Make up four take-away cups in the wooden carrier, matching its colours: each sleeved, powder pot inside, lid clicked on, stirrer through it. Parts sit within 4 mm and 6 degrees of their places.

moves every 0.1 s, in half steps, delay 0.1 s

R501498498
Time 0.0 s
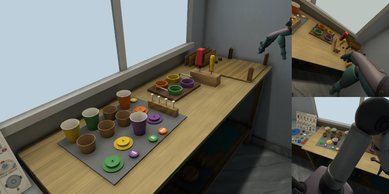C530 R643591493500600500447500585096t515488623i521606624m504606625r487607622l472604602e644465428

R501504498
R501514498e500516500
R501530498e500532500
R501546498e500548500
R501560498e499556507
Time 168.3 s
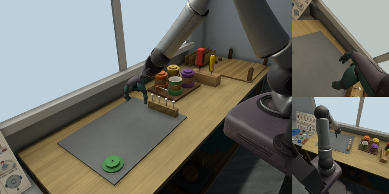C530 R479622450500600501409500541072t515503625i523590625m506590625r490541566l478539560e550503405

R447512374500478500500
R448516372500480500500
R448526372500480500500
R450534376499480502500e468524482
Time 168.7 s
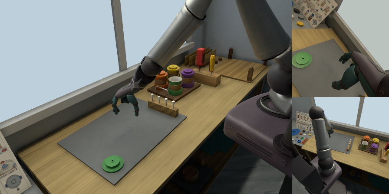C530 R470624428500600501404500529072t515503625i523590625m506590625r490541566l478539560e547504396

R456548388498482499500e467530532
R460554402498484499500e466538572
R465568416500486500500e456556590
R467584425500488503500e446576585
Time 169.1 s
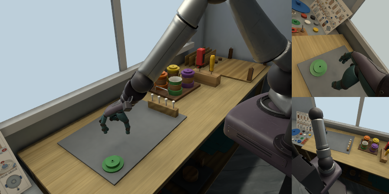C530 R462631408501600501402501519072t515503625i523590625m506590625r490541566l478539560e541509399

R475590442499490504500e443584572
R483584464e453580560
R494560482
R499532494
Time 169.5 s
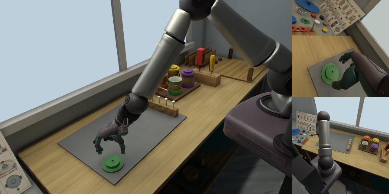C530 R457646398500600501401500512072t515503625i523590625m506590625r490541566l478539560e533522411

hold
hold
hold
hold
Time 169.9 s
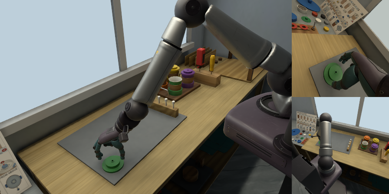C530 R456651397500600500401500512072t515503625i523590625m506590625r490541566l478539560e531526414

hold
R504500501
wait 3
R504512501t500504500i500495500m500495500
R506526499498500499500
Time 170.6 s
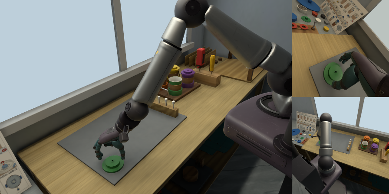C530 R456651397500600500401500512072t515503625i523590625m506590625r490541566l478539560e531526415

R504534501i500495500m500495500
R503530500t500504500i500495500m500495500
Ri500495500m500495500
Rt500504500i500495500m500495500
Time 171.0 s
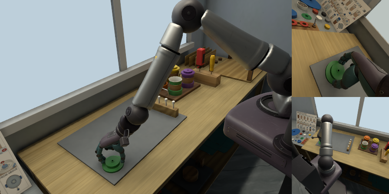C530 R457656397501600500401501512060t515508625i523583625m506583625r490541566l478539560e529530417

R503500500t500504500i500495500m500495500
Rt500504500i500495500m500495500
Rt500504500i500495500m500495500
Rt500500499i501500500m500499500
Rt500505500i500499500m500499500l500500499
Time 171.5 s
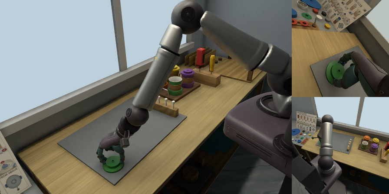C530 R457657397500600500401500512051t515511625i524577625m506577625r490541566l478539560e529531418

R503494500t501510499i500497499m500497499r500500497l501500497
R503472500
R505446504t500510500i499495500m500495499r500500497
R512412514502502501500t500509499i499494500r500500497l501500498e538422456
R520392529500506500500m500495499l501500498
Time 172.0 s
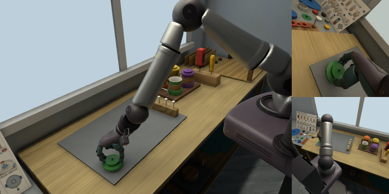C530 R457653397500600500401501512049t515513624i524578625m506577625r490541563l479539557e530528417

R531386550500510500500r500500497l500500498
R541394571500514500500r500501497l500500498
R552414589500518500500e566426458
R560430601500520500500r500501497l500501498e559442468
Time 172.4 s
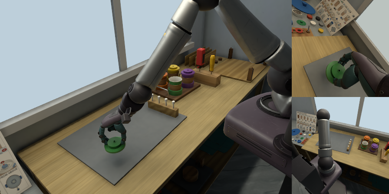C530 R461635405500600500401500517047t515514624i523576625m506576625r490541560l479539554e540512408

R565448611500522500500
R570462614500522500500e540466485
R570474617500522500500r500501499l500501499e530476491
R570480617500522500500e524482499
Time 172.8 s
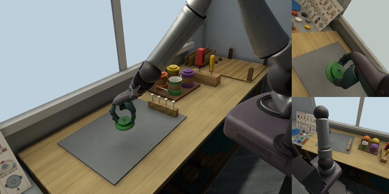C530 R471625423500600499404500529047t515514624i523576625m506576625r490542557l478540552e550503405

R570486617500524500500
R574492620501524498500
R571496620501524498500
R571498620501524498500
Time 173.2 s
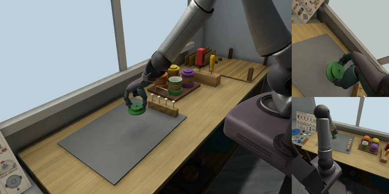C530 R482622444500600499409500542046t515515624i523576625m506576625r490542556l478541551e554500406

R571500620500524500500t500509499i500494499m500494499r500501499l500501499
R571500620500524500500
R571498620500524500500
R571498620502522501500
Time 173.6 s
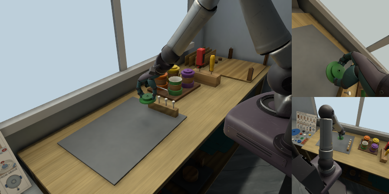C530 R494622464500600499416501554045t515515624i523575625m506575625r490543556l478542551e556500413

R571498620502522501500
R571500620500522500500
R569498622500524500500
R571500620501524498500
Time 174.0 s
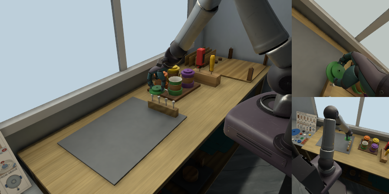C530 R506622485500600500424500565045t515515624i524574625m506574625r490543556l478542551e557503421

R571500620503524500500
R569502619502524501500
R569502619502524501500
R569504619500524500500
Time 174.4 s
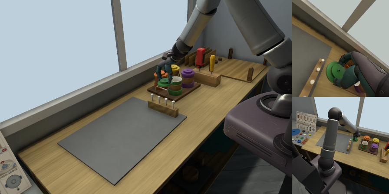C530 R517622506500600500434500575044t515515624i524574625m506574625r490543556l478542551e555508428

R569508619500522500500
R566514613500522500500
R556522593502518501500
R542526566503514500500
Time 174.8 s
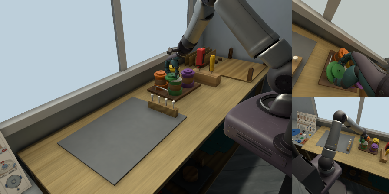C530 R529624527500600499445501583044t515515624i524574625m506574625r490543556l478542551e553516438

R523520536
hold
hold
Rt502510500i500496500m500496499
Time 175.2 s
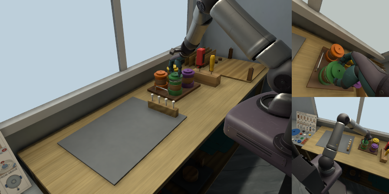C530 R534628535500600500450500587045t515514624i524574625m506574625r490543556l478542551e552521443

hold
hold
hold
R501498498499500502500
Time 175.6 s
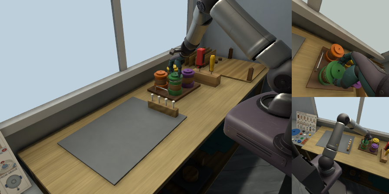C530 R534628535500600500450500587048t516512625i524576626m506575625r490543556l478542551e552521444

hold
hold
hold
R502506501499500502500
R503512502498500503500
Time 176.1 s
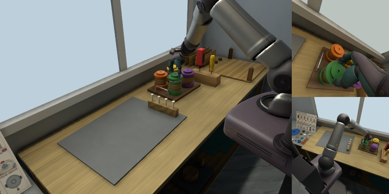C530 R534627535500600500450500587049t516511625i524576626m506575625r490543556l478542551e553521444

R503520502
R502522501t500512499m500495499
R503526500
R503526500
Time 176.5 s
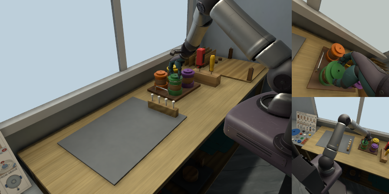C530 R534630536499600498450501587049t516511625i524576626m506576625r490543556l478542551e553523446

R503526500
R502528497497500500500
R502528497
hold
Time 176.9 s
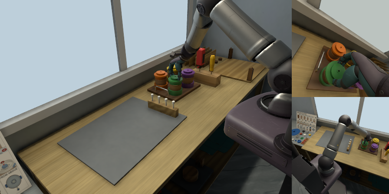C530 R534633536498600499450500587050t516511625i524575626m507575625r490543556l478542551e553525447

hold
R502524494
R502512494
R502494494
R502478497
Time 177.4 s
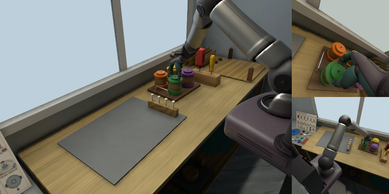C530 R534633536498600498450500587050t515510625i524575625m507575625r490543556l478542551e553525447

R502464497
R504464498
R502476497
hold
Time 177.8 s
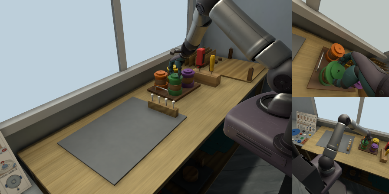C530 R534628536498600498450501587050t515511625i524576626m507575625r490543556l478542551e553523445

hold
hold
R503512500
R504522501
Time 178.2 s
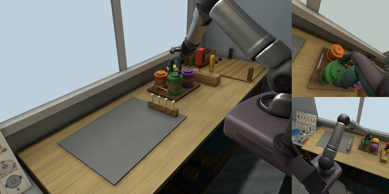C530 R534628536498600498450501587050t515511625i524576626m507575625r490543556l478542551e552522444

R504528501
R503524500
hold
hold
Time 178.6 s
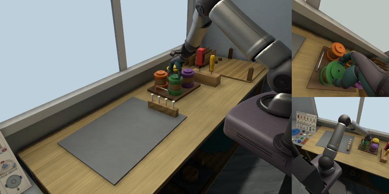C530 R534632536498600497450501587050t515511625i524576626m507575625r490543556l478542551e553524446

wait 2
R503502500t500506499i499497499m500497499
R503504500t500501500i500499500m500499500
Rt500498500i500502500m500502500
Rt500496500i500505500m500505500
Rt500491500i500514500m500515500r500499502l500499501
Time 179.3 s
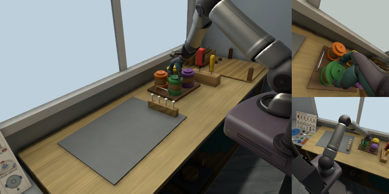C530 R534632536498600498450501587052t515509625i524577626m507576625r490543556l478542551e553525447

R502498497t500489500i500517499m500518500r500496504l501497503
R501488498t500490500i499515499m500517500r500499505l500498504
R501474498t500493499i499503499m500512499r500499503l501499506
R503450500t500502500i500497500m500501500r499501505l501499505e504478482
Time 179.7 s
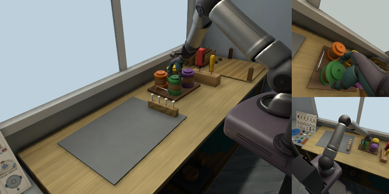C530 R534632536498600498450501587079t515499625i524593625m507593625r490540559l478540553e553525447

R502436497t500506500m500495501
R501448498m500494501l500500502
R501472498m500496500r500500502
Rl500500501
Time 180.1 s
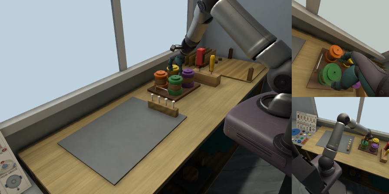C530 R534623536498600498450501587074t516502624i524591625m507592625r490541564l479539558e553520443

hold
Rr500499501
hold
Rt500498500i499502501m499494499
Rt499494500i496507501m498475490
Rt499489500i493512500m499460473
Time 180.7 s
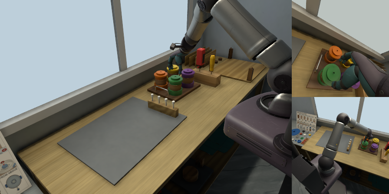C530 R534623536498600498450501587072t515503624i524591625m506589625r490540566l478539559e553520443

Rt500487499i493512498m500463457
Ri495507498m503479465
hold
Rm500498493
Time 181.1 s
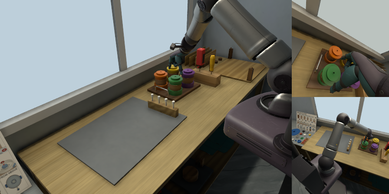C530 R534623536498600498450501587071t515490624i516605624m506545584r490540566l478539559e553520443

Rm500499494
R501496496t500510501i500495501
R488488483501502498500t500516501i500489501
R471480466503504500500t500515501i500487501
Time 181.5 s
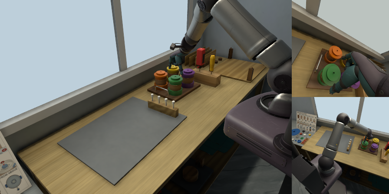C530 R534623536498600497450501587068t515490624i515604624m506543575r490540566l478539559e553520443

R444480438503508500500t500512500i500487500
R425486418503512500500t500513500i500487500
R413496403501514498500t500514500i500487500
R409500399501516498500t500513500i500487500
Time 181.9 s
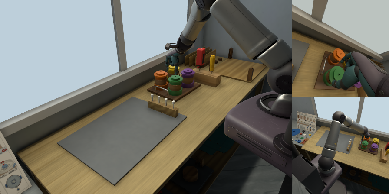C530 R526620528499600499454500589041t515509624i515587625m506543574r490540566l478539559e548517434

R409510399501514498500t500510500i500488500e431516394
R409520402501514498500t500504500i500493500e428532394
R415538407501514498500t500502499m500500499r500500499e429548403
R425556418501512498500t500502500i500496500m500501500r501500500e430562411
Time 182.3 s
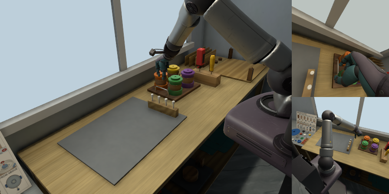C530 R510621511499600500462500592020t515522625i515572625m506543574r490540566l478539559e537518416

R446566439501508498500t500501500i500498500e442566438
R469564465t500506499i500493499m500500498r500500498l501501498e455560467
R490544487500502500500t500501500i500499500m500500501r499500500l501500500
R499522494t500505499i500495499m500500499r499500499l500500499
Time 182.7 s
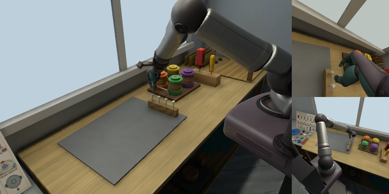C530 R499632499501600501467500594017t515524624i516569625m506544573r491540565l479539559e526529404

Rt500500501i499500500m500500501r500500501l500500501
Rt500505499i500495499m500500499r500500499l500500499
Rt500498501i500502501m500500501r500500501l500500501
R503500500t500504500i500498501
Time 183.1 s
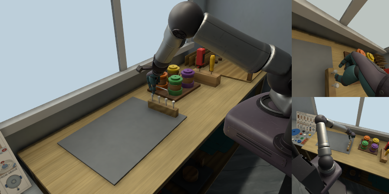C530 R499635499500600500467500595011t515528624i515565624m506543573r490540565l479539558e525531404

R502512501i500498501
R500526500t500505500i500495500m500500501
R500532500t499504500i500494500
R503530500t499504500i500494500
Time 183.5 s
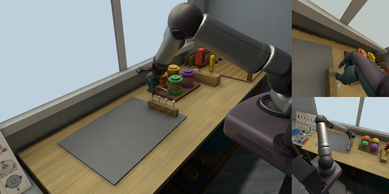C530 R498637499500600500467500595007t515532624i516563626m506543574r490540566l478539559e525532404

R503518500t500504500i501494500
Rt500499500i500497500
Rt501504499i501495498m500500499r500500499l501500499
Rt501506498i501494497m500500497r500500497l501500497
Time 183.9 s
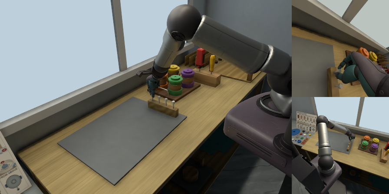C530 R498640499500600500467500595003t515533625i516559626m506543574r490540566l478539559e524533406

Rt501509498i501493498
Rm500500497r500500497
Rm500500497r500500497l500500498
Rm500500497l500500498
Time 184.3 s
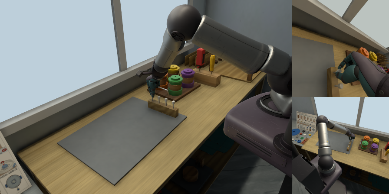C530 R498640499500600500467500595001t515534624i516558626m506544571r490540562l479539557e524533407

Rm500500497r500501497l501501498
R503496500
R503474500m500500497l500501498
R503448500
R503412500500500503500r500501499l500501499
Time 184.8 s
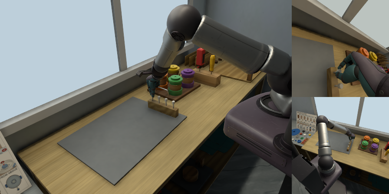C530 R498640499500600500467500595001t515534624i516558626m506544567r490541559l479540554e524533406

R504390501e516464457
R512378514e519462469
R521382535e520466491
R531398563i501492498m500501499r500501499e520474526
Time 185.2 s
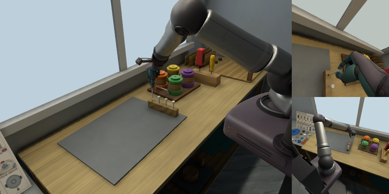C530 R499623499499600500467499595001t515534624i516558626m507544566r490541558l479541553e527527399

R543420588e521482555
R552440605i501492497e520492577
R557454612e520500590
R559466616500500500500e523510597
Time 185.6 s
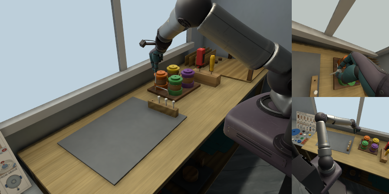C530 R505608513499600500467500595002t515534624i516558626m507545565r490542558l479541553e530523407

R559476616e524518601
R559484618e528526604
R559488618
R561492620
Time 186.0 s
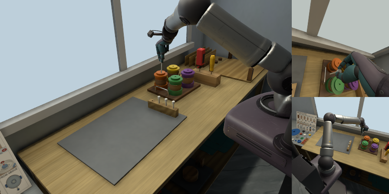C530 R514603533500600500467500595002t515534624i516557626m507545565r490542558l479541553e534526423

R561494620
R561496620
R559498618
R559502618
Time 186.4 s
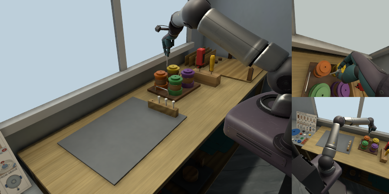C530 R524602553500600500467500595002t515534624i516557626m507545565r490542558l479541553e541533442

R556506613
R548514591
R535518566
R520516536
